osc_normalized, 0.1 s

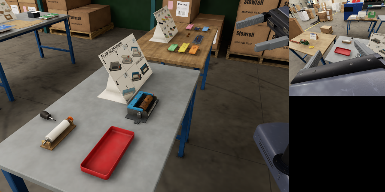R 27 354 513, -9 95 -29, 97 15 20, 110. Base. Camera -563 601 684, 84 5 -54, 6 -100 1

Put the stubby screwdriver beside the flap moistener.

[-0.001, -0.002, 0.001, 0.000, 0.000, 0.000, -1.00, 0.039, 0.042, 0.050]
